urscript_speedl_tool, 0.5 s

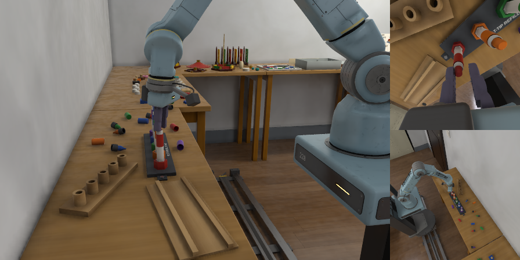R -89 238 782, -10 100 2, 34 1 94, 21. Base. Camera 361, 0 30 95, 100 0 0

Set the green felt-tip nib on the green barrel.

speedl(in_tool([0.012, -0.003, -0.082, 0.00, -0.03, -0.11]), a=5)
rq_move(182)
set_base([0.000, 0.000, 0.000])
